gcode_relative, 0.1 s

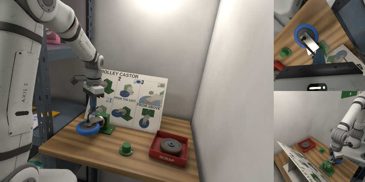R 177 433 125, -1 0 -100, -61 79 0, 0. Base. Camera 290 -273 469, 11 94 -32, 99 -9 10

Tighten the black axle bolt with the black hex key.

G4 P0
